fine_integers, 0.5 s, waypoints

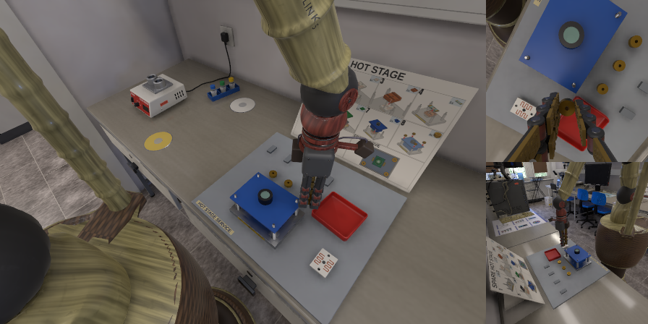R 355 340 135, -1 -1 -100, -6 100 -1, 23. Base. Camera 335 0 615, -25 64 -73, 96 25 -10
35523,34040,13539,994,-31334,160,2268,0,0,0

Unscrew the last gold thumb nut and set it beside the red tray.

45143,43034,11867,-6028,-30859,36,1979,11,-10,-1
